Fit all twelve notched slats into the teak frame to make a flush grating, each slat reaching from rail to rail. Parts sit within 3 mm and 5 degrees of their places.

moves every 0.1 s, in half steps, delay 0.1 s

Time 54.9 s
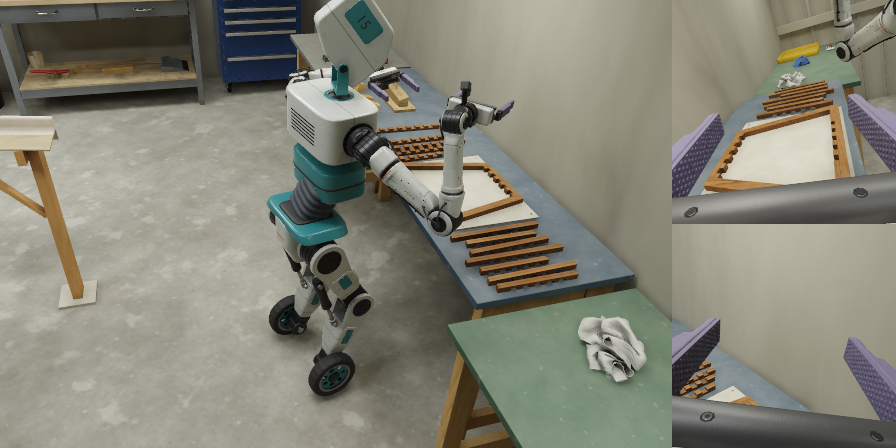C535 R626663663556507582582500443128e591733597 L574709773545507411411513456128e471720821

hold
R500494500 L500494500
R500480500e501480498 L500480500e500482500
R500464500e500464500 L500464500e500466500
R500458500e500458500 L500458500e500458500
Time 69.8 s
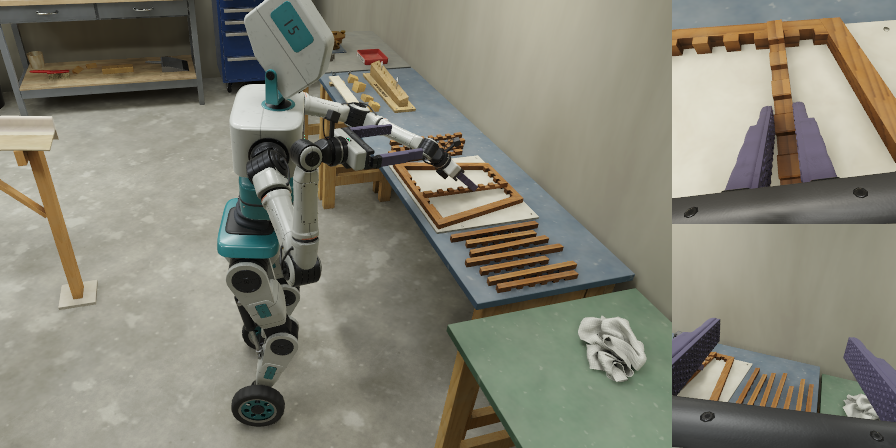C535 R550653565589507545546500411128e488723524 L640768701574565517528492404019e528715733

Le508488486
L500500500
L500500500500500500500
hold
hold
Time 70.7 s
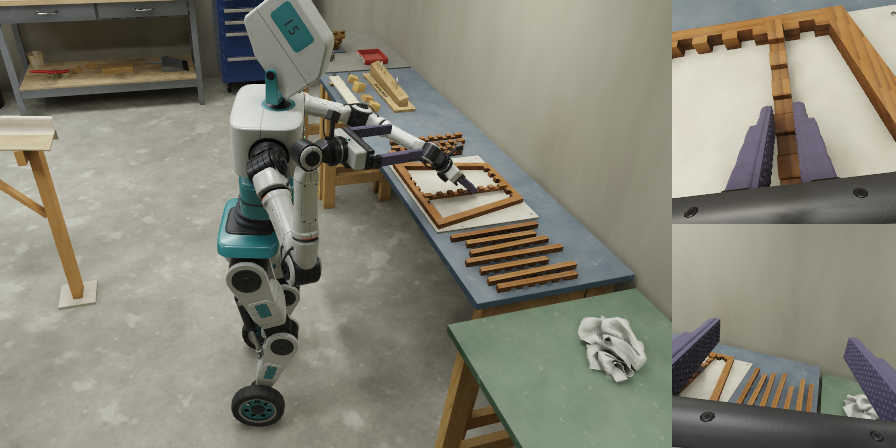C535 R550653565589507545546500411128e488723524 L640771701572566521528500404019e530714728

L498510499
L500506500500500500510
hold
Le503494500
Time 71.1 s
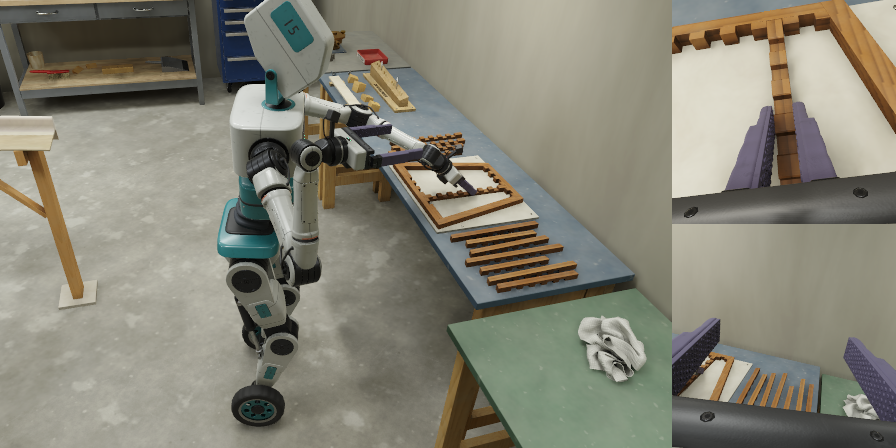C535 R550653565589507545546500411128e488723524 L640772701572566522528500404019e530715727

hold
hold
hold
L500496500
L500482500
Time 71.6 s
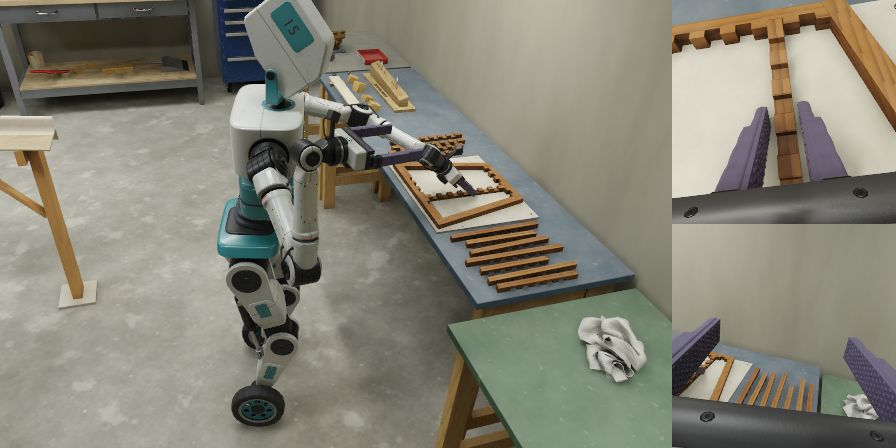C535 R550653565589507545546500411128e488723524 L640773701572566522528501404029e530714727

L501464506
L503456535498498506500
L505458569497498510505
L509470590497500510500
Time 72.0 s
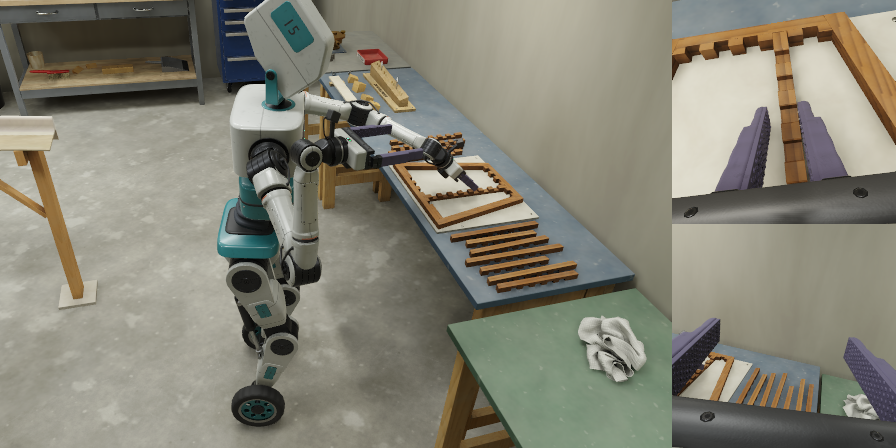C535 R550653565589507545546500411128e488723524 L640766704571567522529501404029e530710730

L510482599497500508500
L509488603498500506500
L507490603
L505492602499500502500
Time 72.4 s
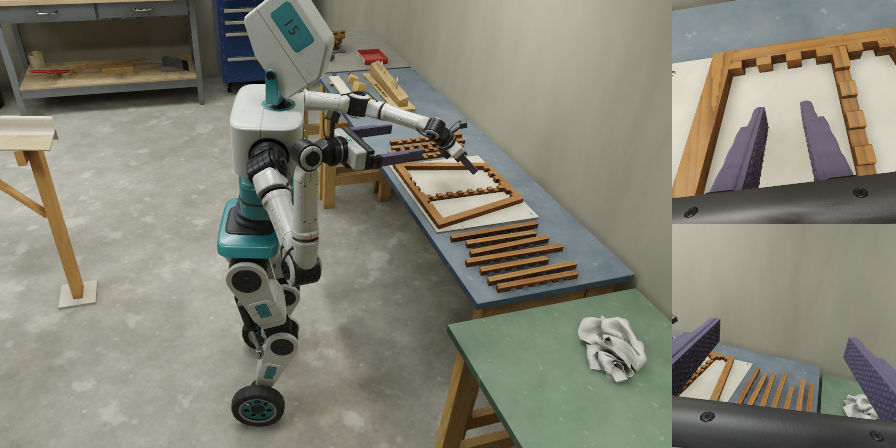C535 R550653565589507545546500411128e488723524 L642761725566572520529501404034e528706740

L501494604499500502500
L497496603
L492496602
L488498601
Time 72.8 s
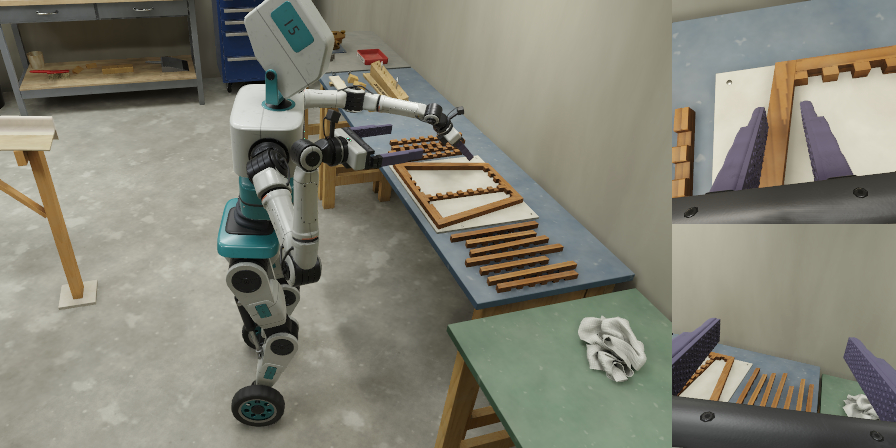C535 R550653565589507546546500411128e488723524 L642760749565573520529500404034e524705748

L484498603
L478498601501500498500
L470496598502500497500
L460498595502498494500
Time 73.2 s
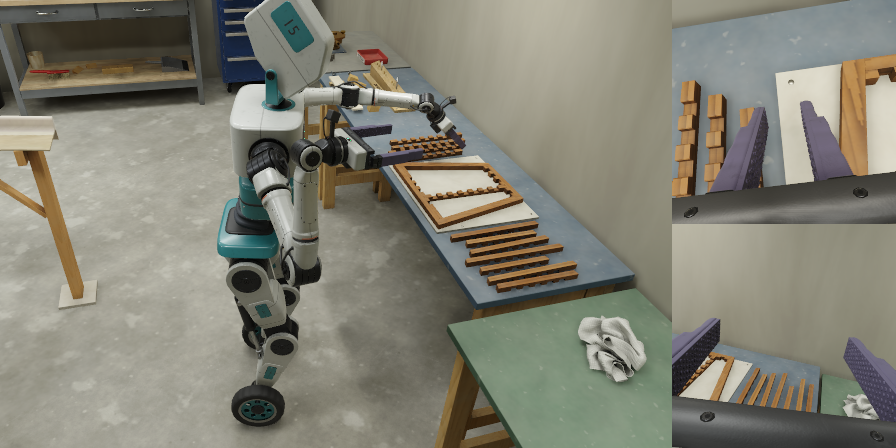C535 R550653565589507546546500411128e488723524 L638759772566573520529500404034e519705756

L452498592502498494500
L446498587502500491500
L441498581503500490500
L433498577505500486500
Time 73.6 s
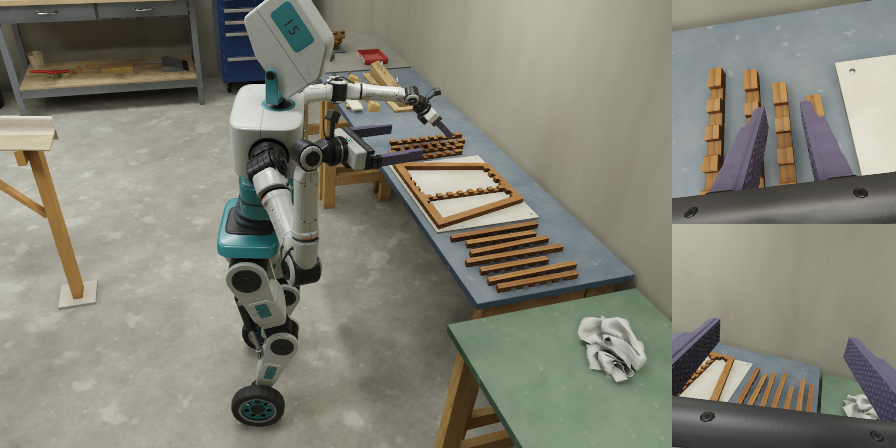C535 R550653565589507546546500411128e488723524 L627758792569569522529501404034e506706769

L432496572505500484500
L448496561504500485500
L468496548503500487500
L485500526
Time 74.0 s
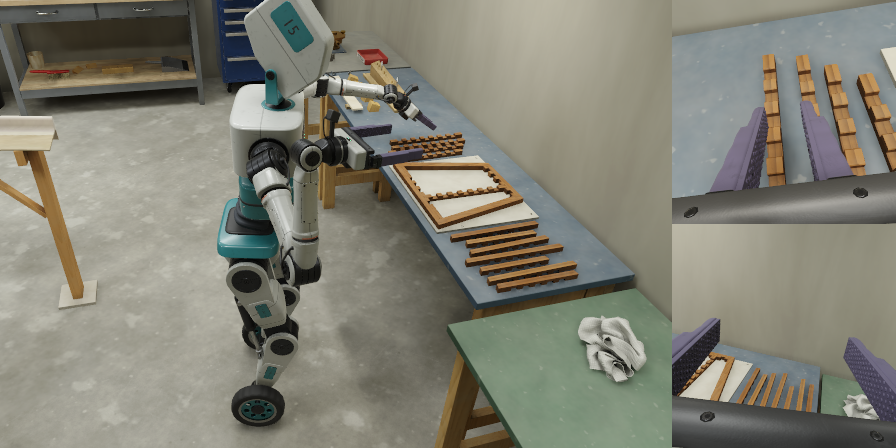C535 R549653565589507546546500411128e488723524 L614758808576560524530501405034e489706780

hold
hold
L520520507
L536540512
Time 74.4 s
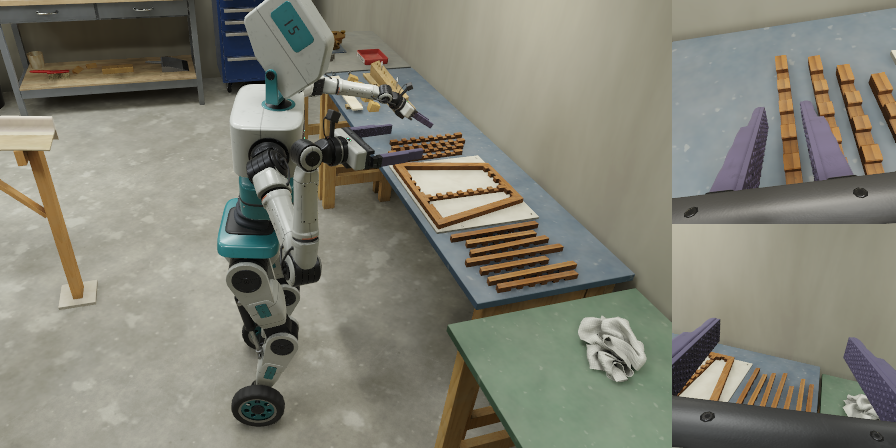C535 R550653565589507545546500411128e488723524 L612758811578557524530500404034e486706781

L533550510
L518548506
L508540503
L502536501
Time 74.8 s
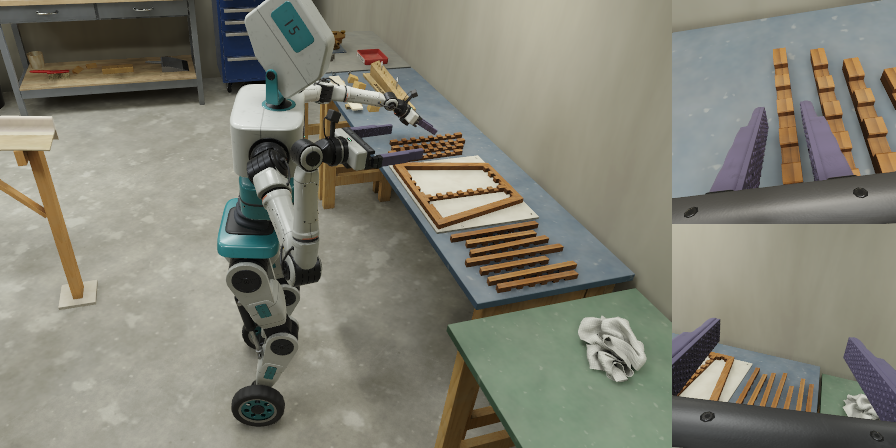C535 R550653565589507545546500411128e488723524 L618767814578558524530500404034e495711775

L500530500
L500522500
L499514502
L500504500
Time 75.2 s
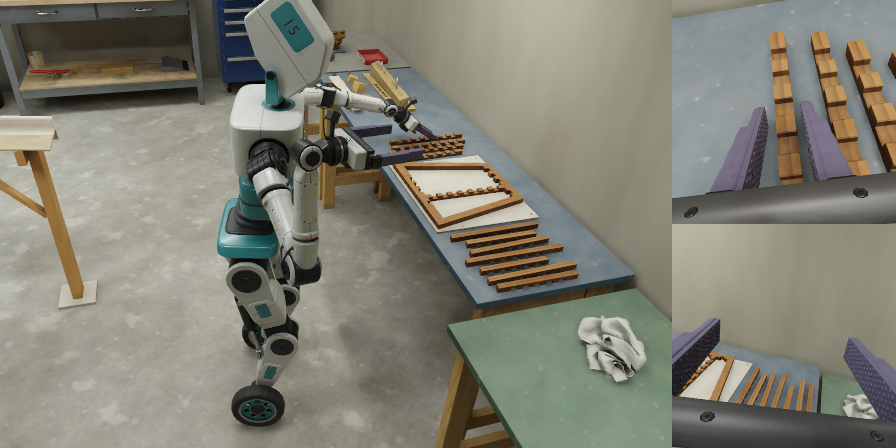C535 R550653565589507545546500411128e488723524 L618774814578557524530500405034e497714773

hold
L500498500500502500466
hold
hold
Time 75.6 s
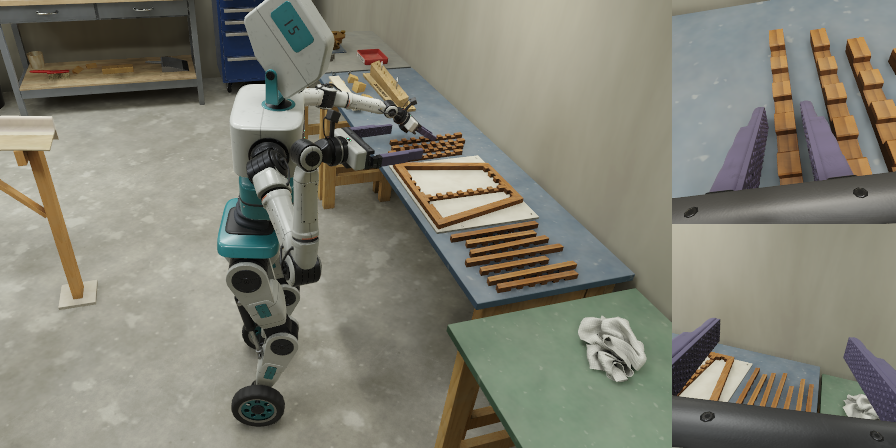C535 R550653565589507545546500411128e488723524 L618775814578557524529500404034e497715773

hold
hold
hold
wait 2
L500484500
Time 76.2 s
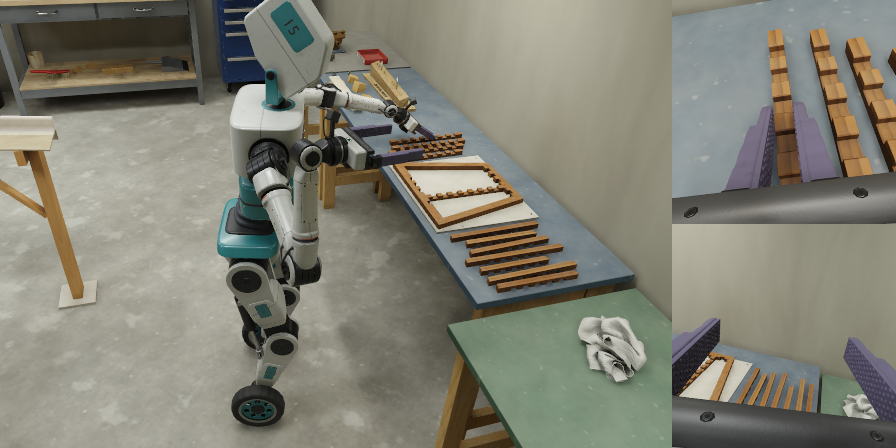C535 R550653565589507545546500411128e488723524 L618775814578557524529500404019e497715773

L501466498e493476512
L499452489501506498500
L494448475501514498500
L489450451500524497500
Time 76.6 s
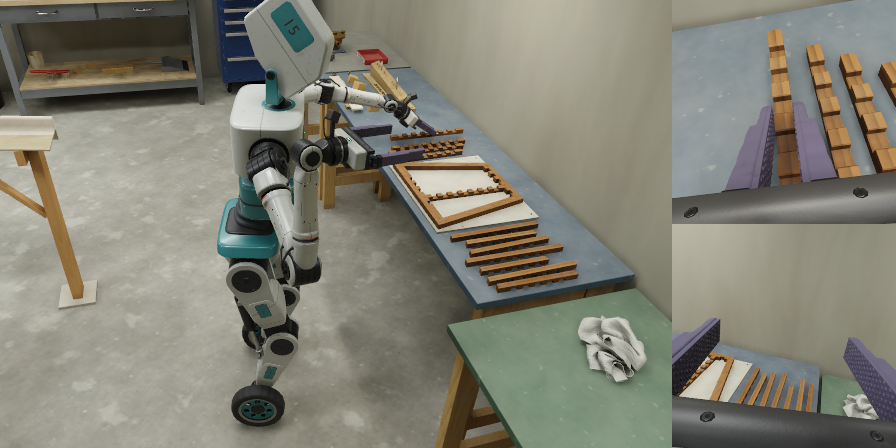C535 R550653565589507545546500411128e488723524 L618767812579557522526501403019e495711775

L486454429500532497500
L482458415500534497500
L479460409500534497500
L478460407498532499500
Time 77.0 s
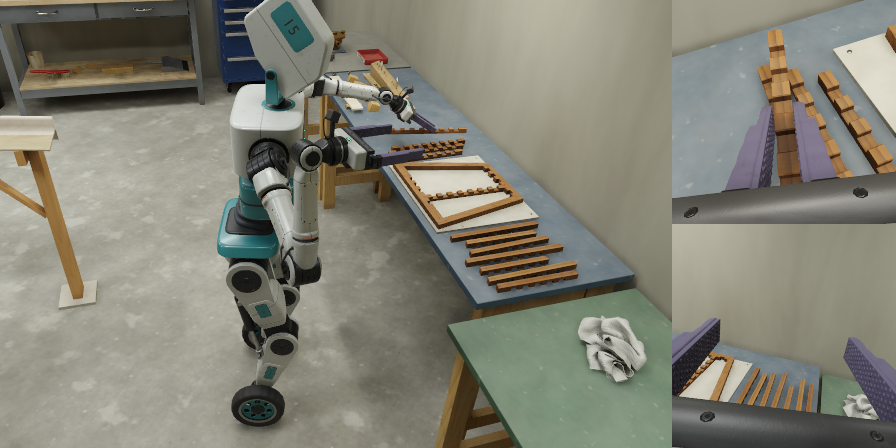C535 R550653565589507545546500411128e488723524 L614757796583555503503501400019e486707781

L478462407498530499500
L479462406500528500500
L479462406499526502500
L478462407499524502500
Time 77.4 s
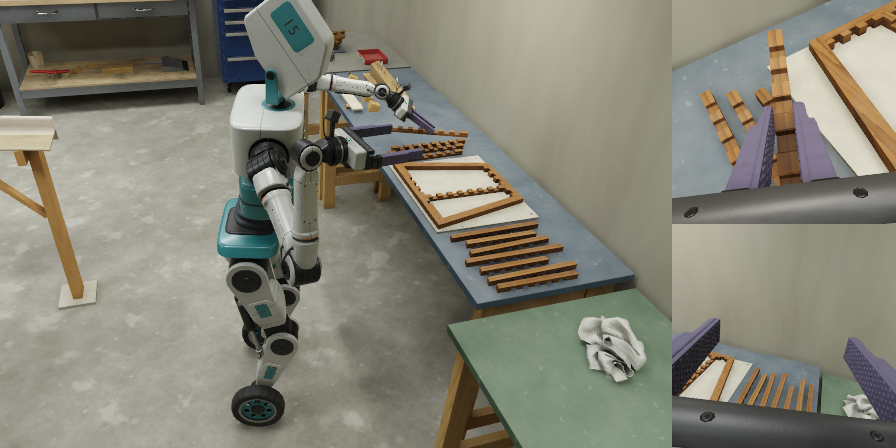C535 R550653565589507545546500411128e488723524 L610748775582555485481501402019e480703784

L477462409499522502500
L478462410500520503500
L479462416500518503500
L482468431500514503500
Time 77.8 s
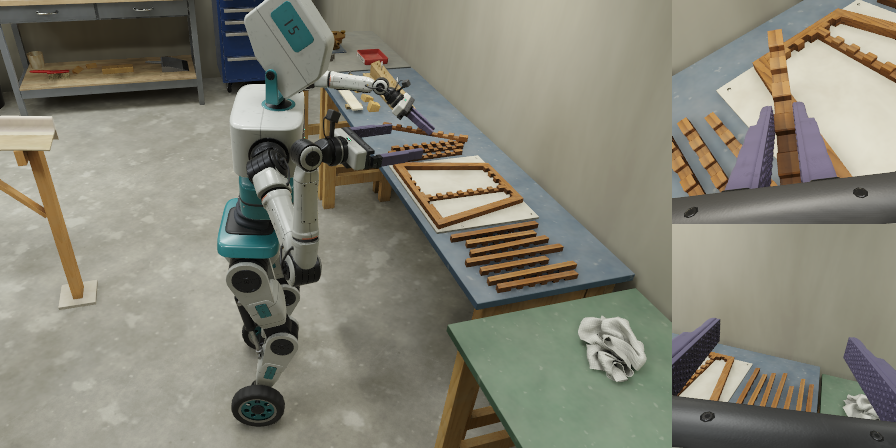C535 R550653565589507545546500411128e488723524 L605740755578556472466500406019e478701785

L486478449500508503500
L493490470
L499496492500502500500
L500500500
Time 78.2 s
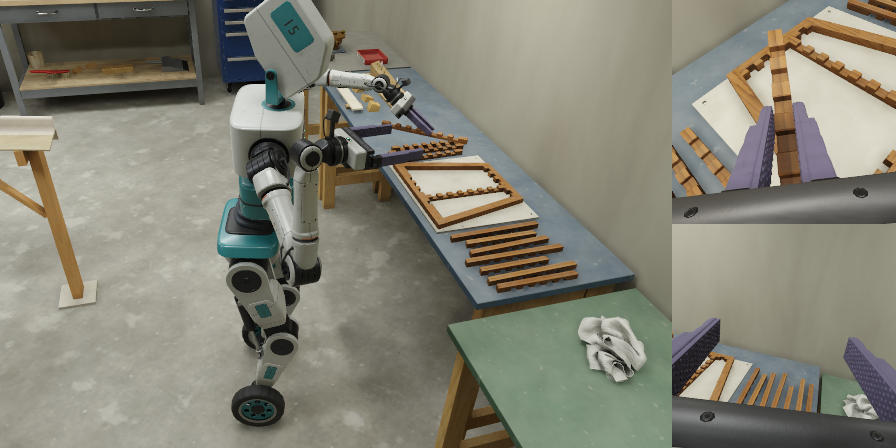C535 R550653565589507545546500411128e488723524 L602736746575558468461500408019e478700785

hold
hold
hold
B500500498
B500500491
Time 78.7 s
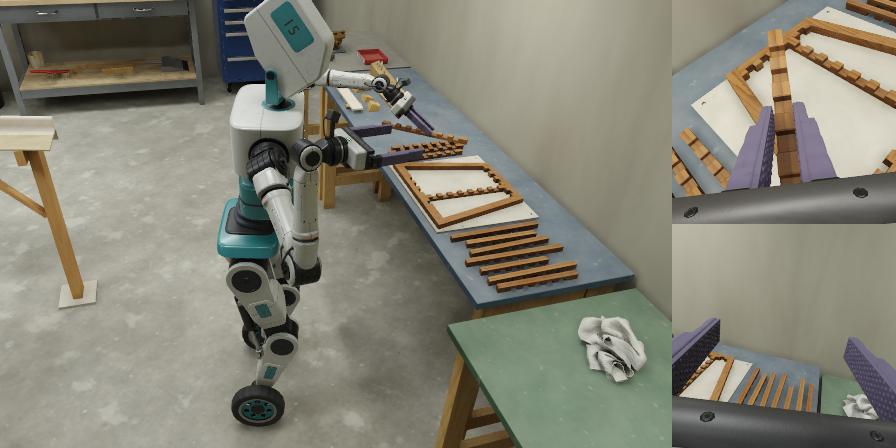C535 R550653565589507545545500411128e488723524 L602736746575558468460500408019e478700785

B500500481
B500500470
L501498498 B500500461
R498500499 L502498497 B500500453
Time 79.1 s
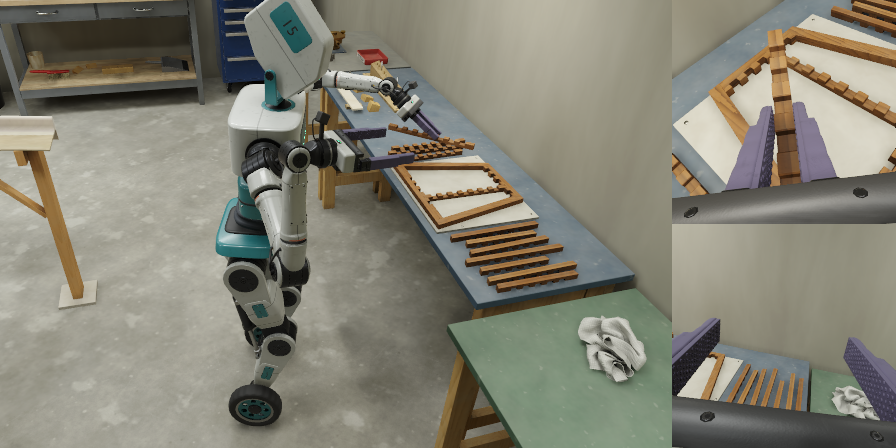C535 R543653558592507539539500408128e481723522 L609736735573558462454500411019e486700783

B500500445
R498500499 B500500438
B500500433
R498500499 L498500499 B500500428
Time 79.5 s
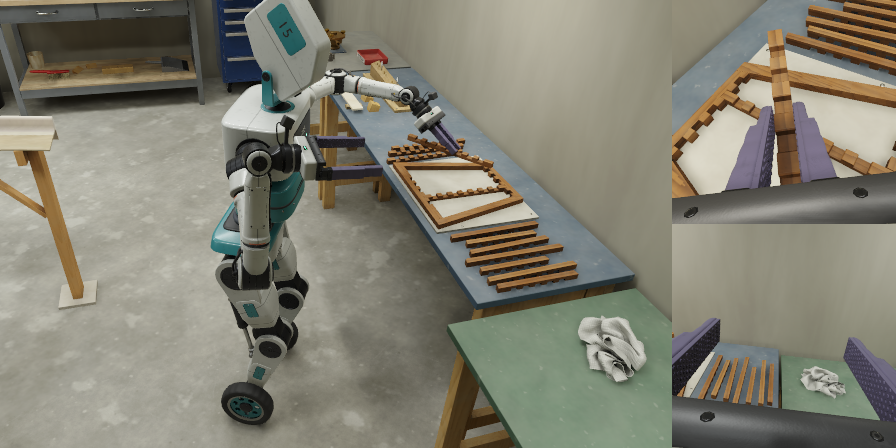C535 R525653542597507522522500402128e459723518 L621736704565558450439500421019e508700774

B500500425
B500500423
B500500423
L500498500 B500500423
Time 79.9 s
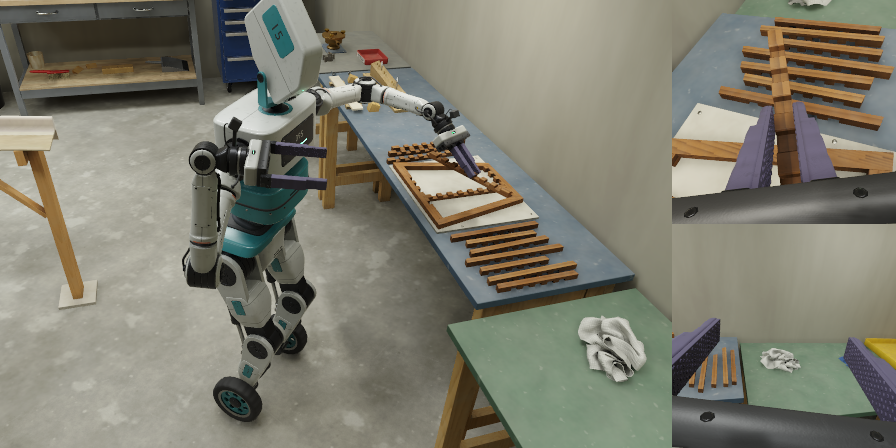C535 R498653527600507499499500400128e428723519 L629736661551558436422500437019e535700757

B500500425
B500500429
B500500434
R500500500 B500500440
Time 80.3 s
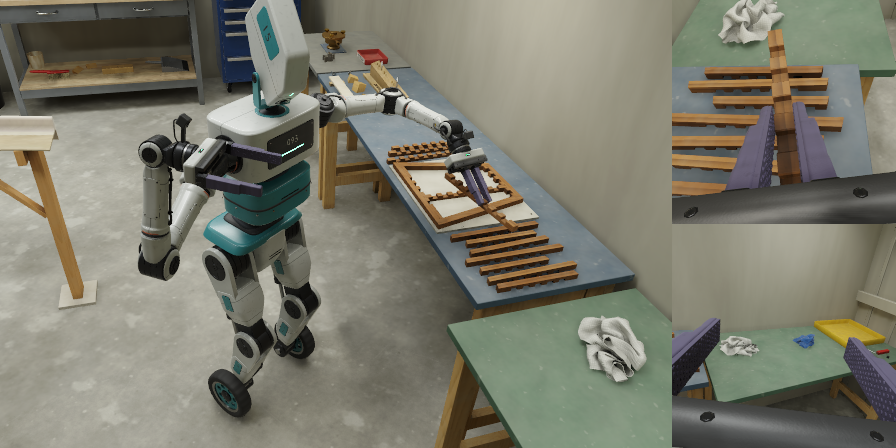C535 R468653518597507476476500403128e398723527 L627736619535558426410500457019e557700733

B500500447
B500500454
R503500500 L500500503 B500500463
B500500472
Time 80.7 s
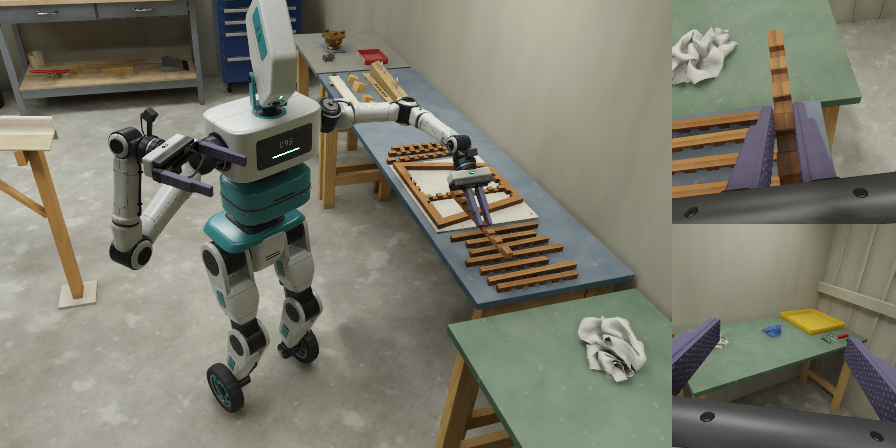C535 R447653516592507461461500408128e378723537 L620736591523558422404500472019e570700713

B500500482
R502500501 L502500504 B500500492
B507500499
B521500501
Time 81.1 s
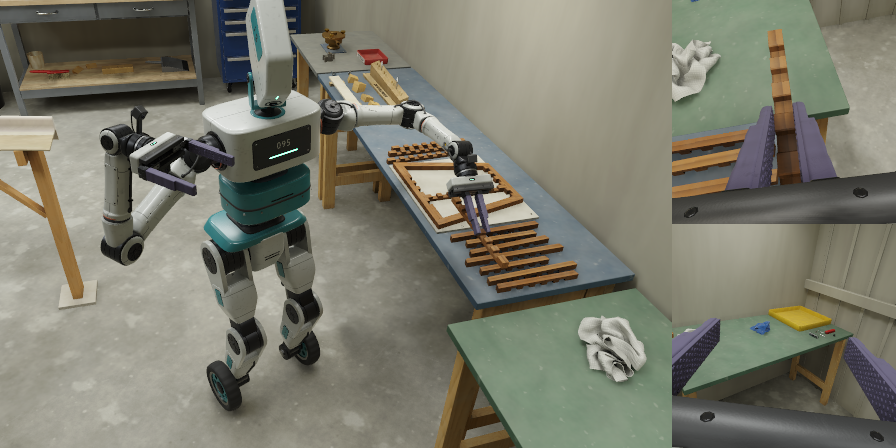C535 R441653517590507457456500410128e371723541 L617736584520558421403500476019e573700706

B536500501
B547500500
B551500500
B548500500
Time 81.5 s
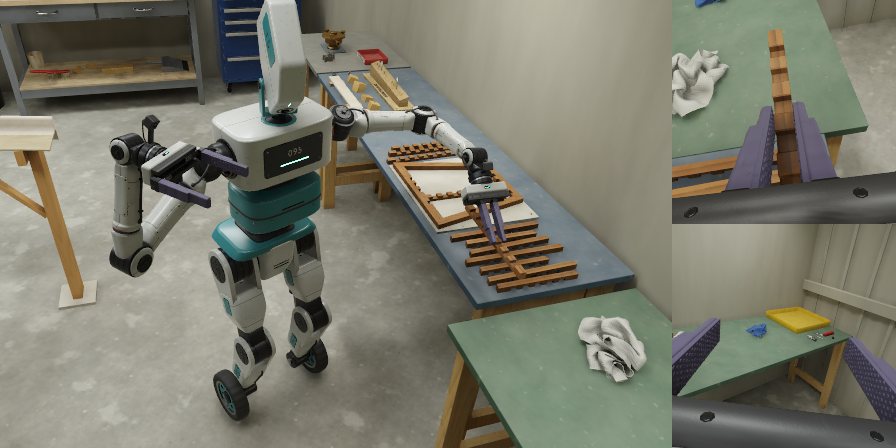C535 R452653503590507457457500410128e381723530 L628736571520558421403500476019e582700695

B539500500
B525500500
B510500501
B505500507
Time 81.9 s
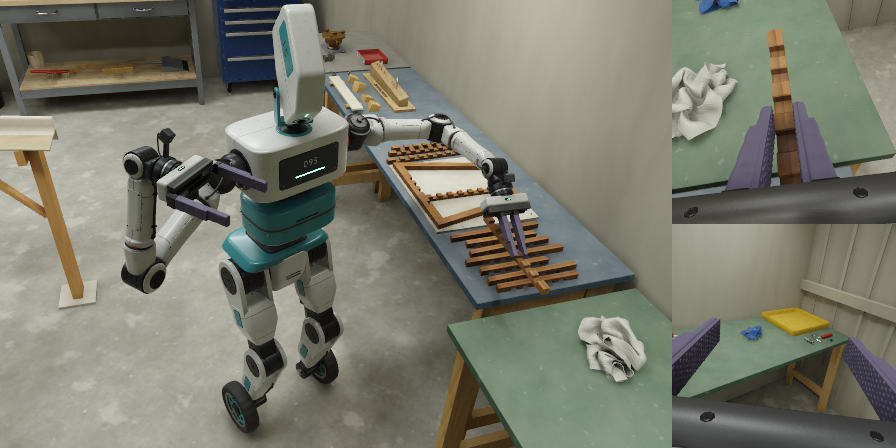C535 R463653491590507457457501410128e392723516 L638736558520558421403500476019e593700681

B510500519
R504500498 B520501532
R509502494 L504506498 B529501544
B537501554
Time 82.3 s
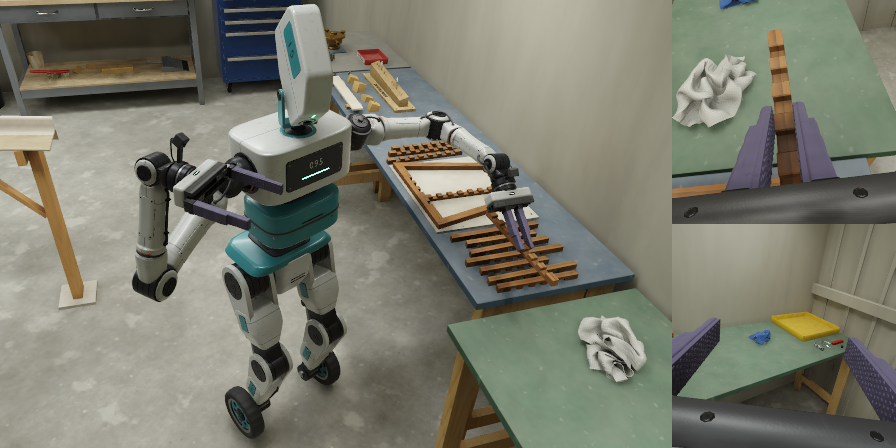C535 R476653487593507463463500407128e401723508 L646735567526557422405500469019e593700685

R503500500 L502500501 B542502562
L502500501 B545503568
B548503572
B549503574
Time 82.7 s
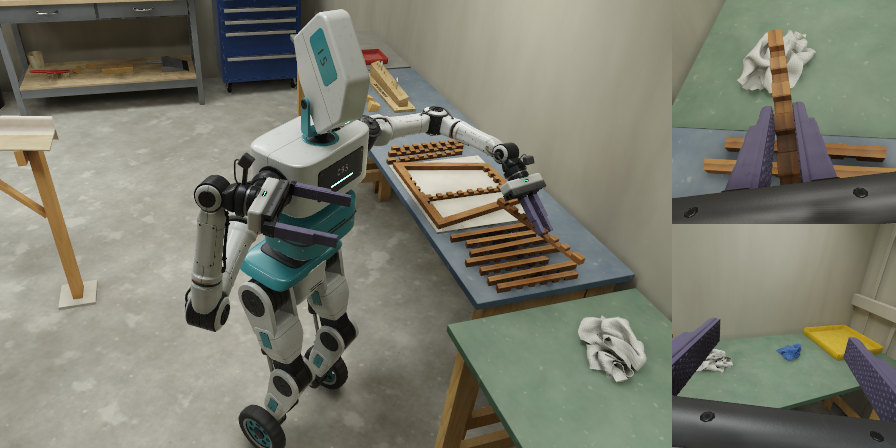C535 R517653478598507483483501402128e437723485 L667736591541558429413500450019e592700695

L500500500 B548504573
B546504570
B542503565
B538502558
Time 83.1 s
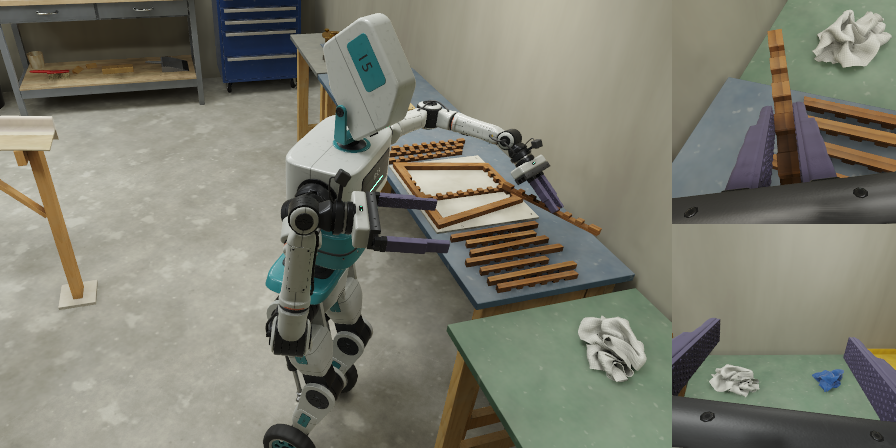C535 R564653478600507505505500400128e484723467 L685736622555558440426500432019e588700706

L498498499 B532501549
B525501538
L498498499 B517501526
R494498501 L498498499 B509500513
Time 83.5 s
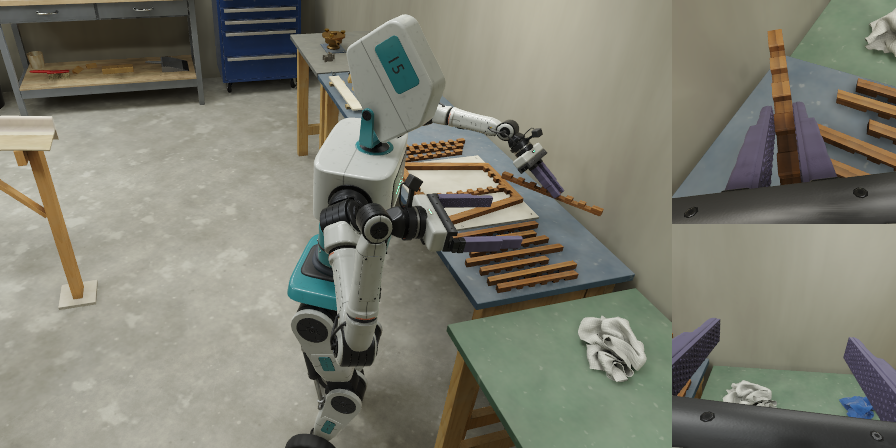C535 R593653483598507519519500402128e519723461 L693736642563558448436500423019e584700713

R494500498 L500498497
hold
hold
L500500500
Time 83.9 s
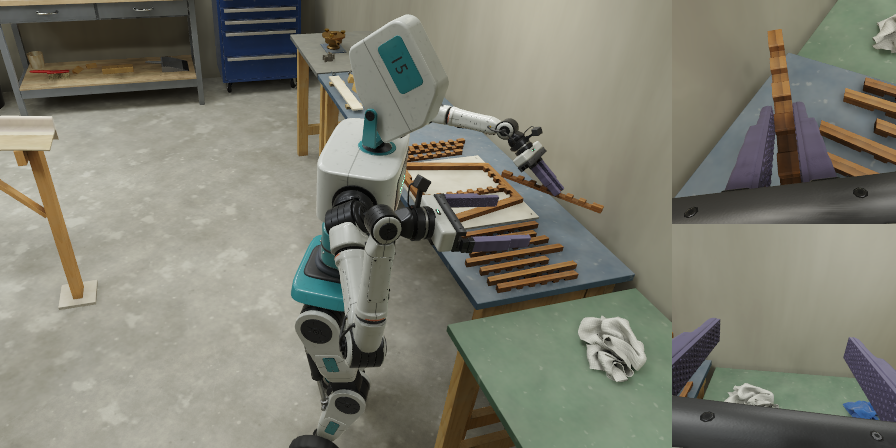C535 R594653483598507520520500402128e524723460 L693736644564558449438500422019e584700714

R500500500
hold
hold
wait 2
Le502512497
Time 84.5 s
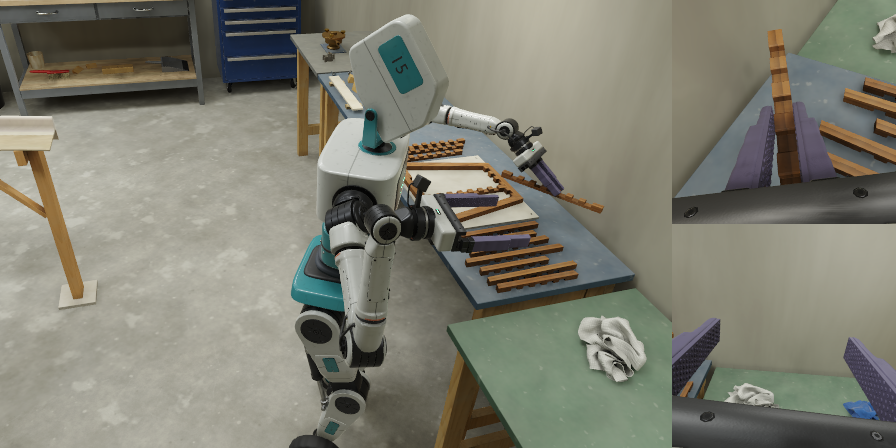C535 R595653484598507520520500402128e524723460 L693736644564558449438500422019e584700714

Le500520497
Le502528494
Le500534493
Le500532493
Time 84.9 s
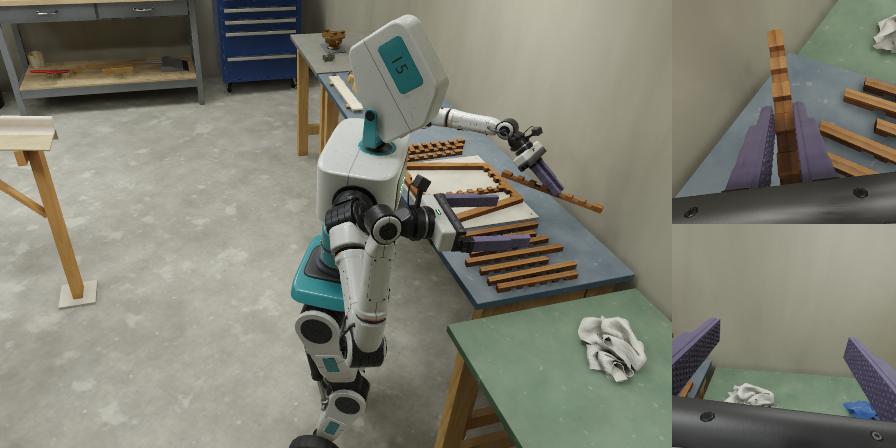C535 R595653484598507520520500402128e524723460 L693736644564557449437500422019e584704713

Le502532491
Le501538488
Le502542484
Le503546480
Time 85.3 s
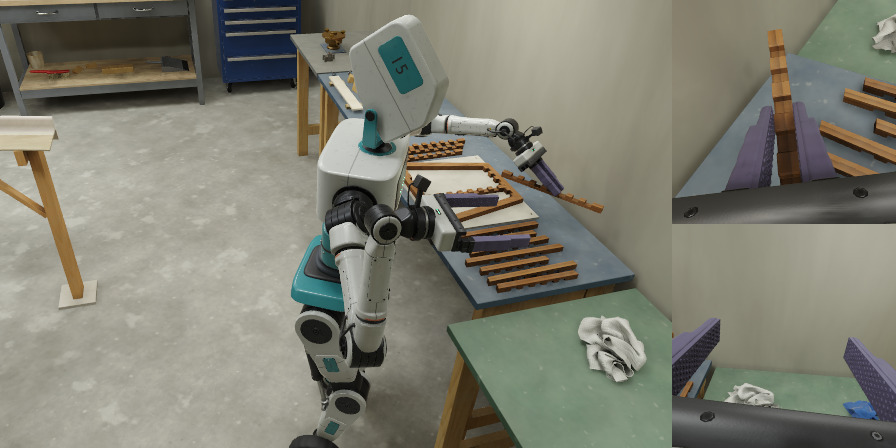C535 R595653484598507520520500402128e524723460 L693736644564558449437500422019e584712711

Le505548476
Le506550472
Le508552466
Le508552460
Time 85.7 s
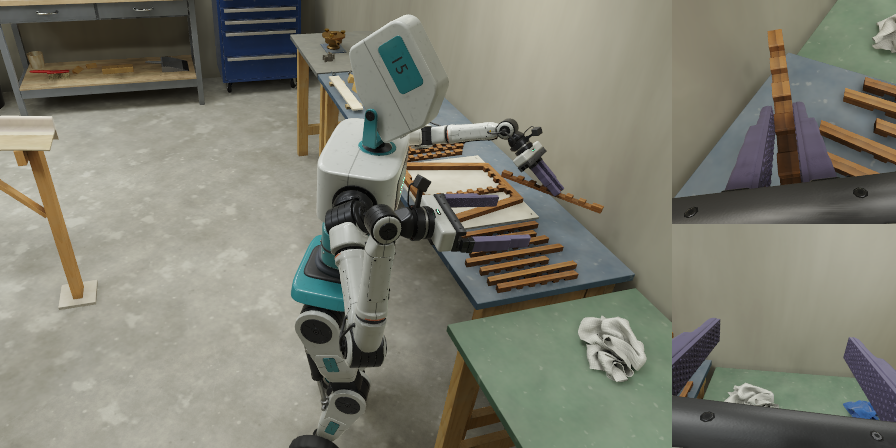C535 R595653484598507520520500402128e524723460 L693736644564558449437500422019e585723706

Le508540466
hold
hold
hold
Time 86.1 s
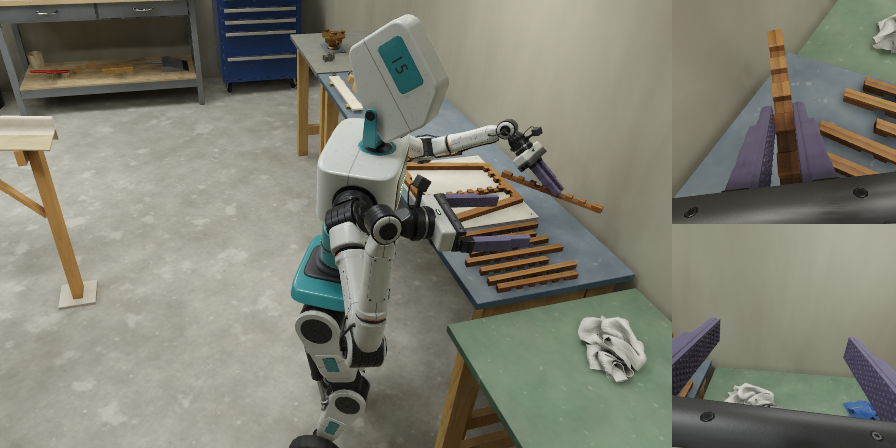C535 R595653484598507520520500402128e524723460 L693736644564558449438500422019e587731700

hold
L485508516497490500500
L469518534497480500500
L454526540496474499500e431518531
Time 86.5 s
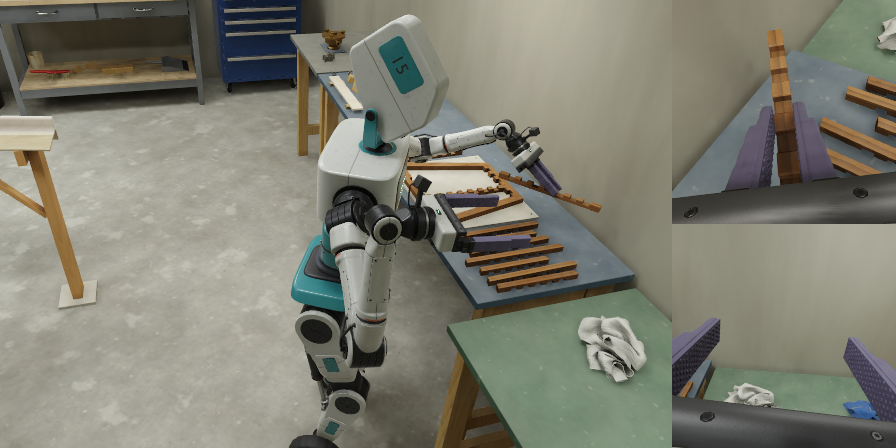C535 R595653483598507520520500402128e524723460 L691737646567557452442499418019e584731701

L444534540494470501500e421526525
L437542540494468501500e415532516
L434544540494468501500e412540503
L432542546496468502500
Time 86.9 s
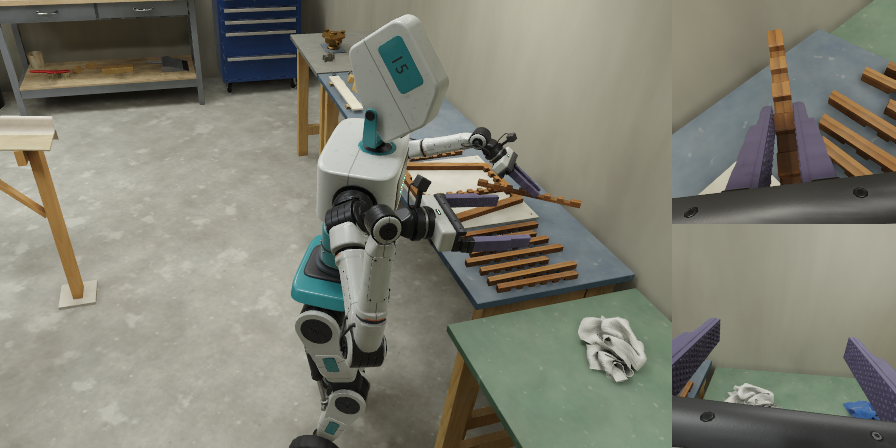C535 R595653484598507520520500402128e524723460 L678745655576555466462496407019e567737707

L430540555496470502500
L433534562496472502500
L437530570496474502500
L440524575496476502500
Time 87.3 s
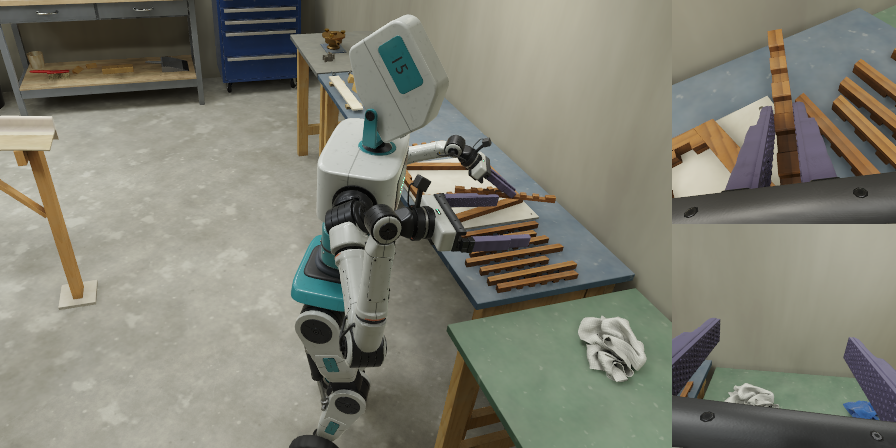C535 R595653484598507520520500402128e524723460 L663753668582555482484492402019e546745704

L442520579497478500500
L445516581499480502500
L448512584498480503500
L454508586498480503500
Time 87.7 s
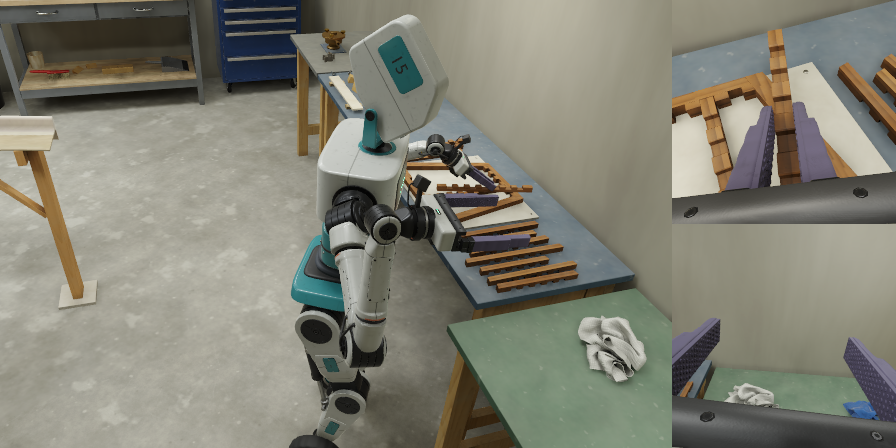C535 R595653484598507520520500402128e524723460 L650757686583555494500490400019e526747699

L456508587497482500500
L458508588497482500500e452484491
L459506590499482502500
L461508591498480503500
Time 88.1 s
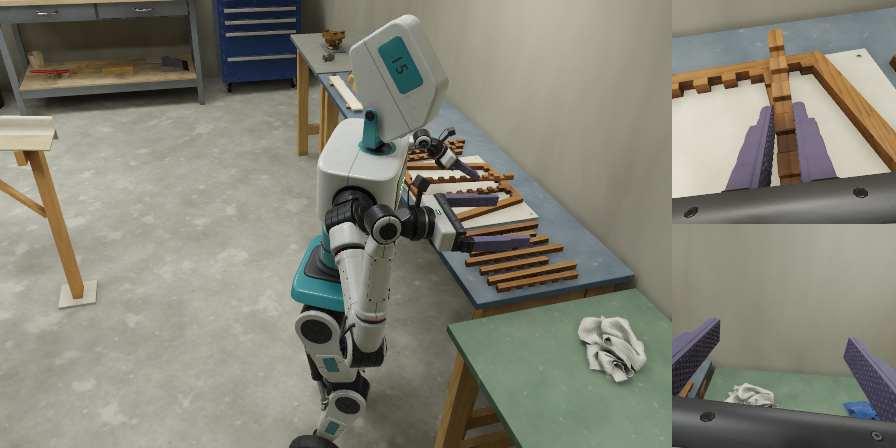C535 R595653484598507520520500402128e524723460 L640758705583556505514488402019e514745696

L463514585496480502500
L476524555498484503500
L490530523
L498520506500496500500
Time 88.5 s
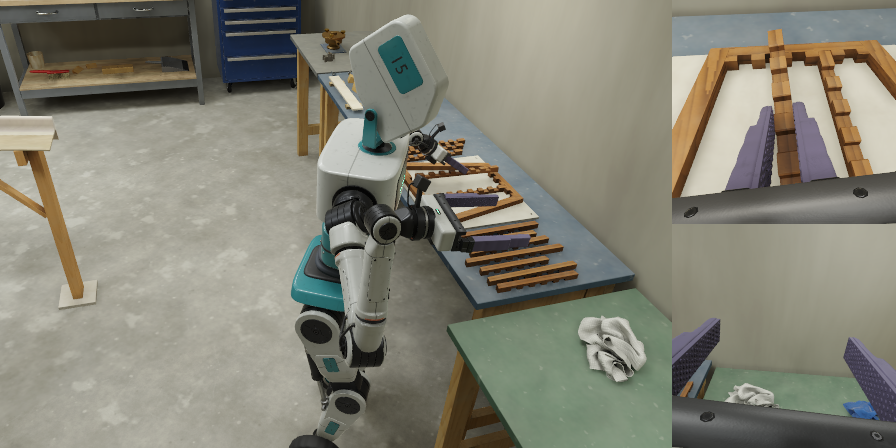C535 R595653484598507520520500402128e524723460 L633762720580558514526486404019e509743694

hold
hold
hold
L500508500502500501500
L500516500
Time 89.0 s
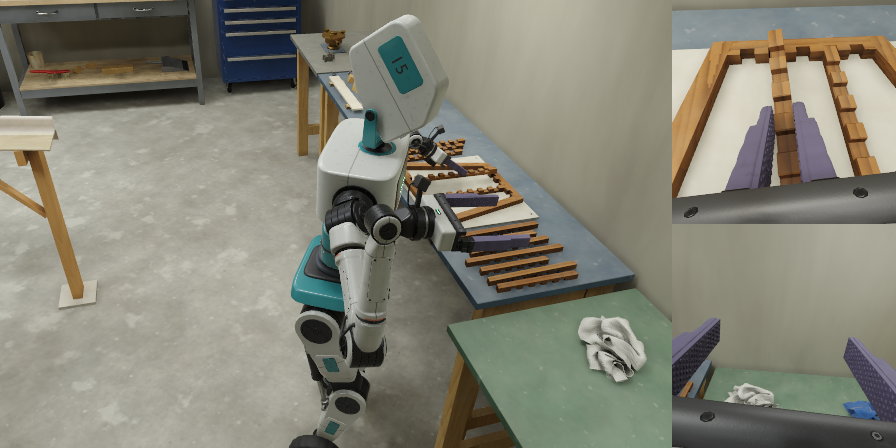C535 R595653484598507520520500402128e524723460 L633764721580558514527486405019e509745692

L500514500
L500510500
L503506500
L506502502
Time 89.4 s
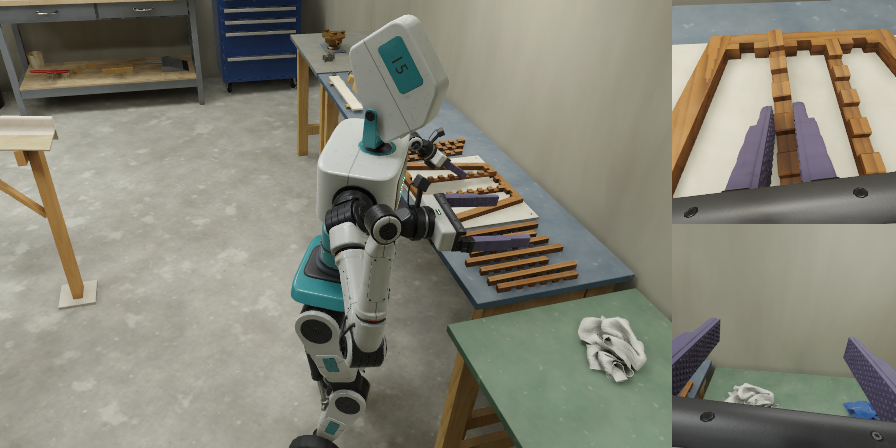C535 R595653484598507520520500402128e524723460 L633767721580558515527487405019e509745691

L503502502500500500500
L502502501501500498500
L499502504
L500500507
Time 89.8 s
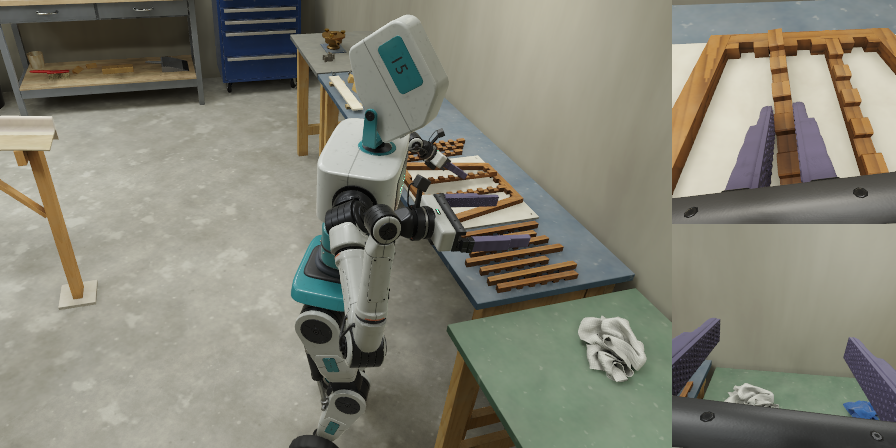C535 R595653484598507520520500402128e524723460 L634768721581557515527487405019e509746691

L499502504504500501500
L499504502510500503500
L500506500516500505500
L500508497516500505500
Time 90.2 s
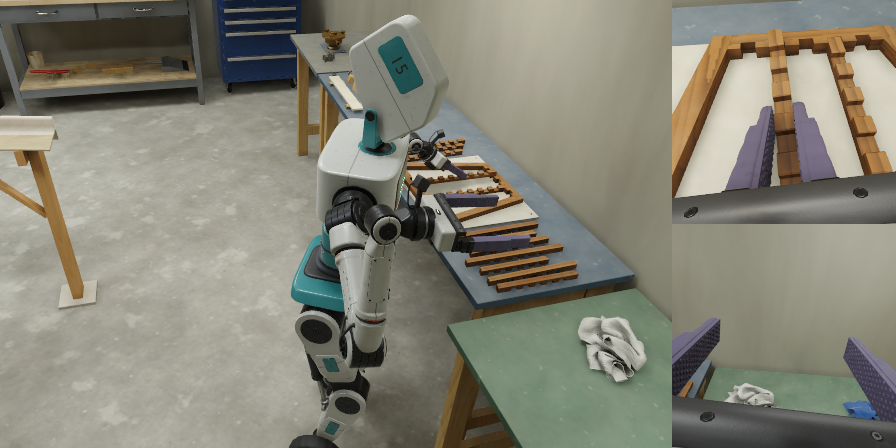C535 R595653483598507520520500402128e524723460 L634768721580557517527490404019e509746691

L500506497510500503500
hold
hold
hold
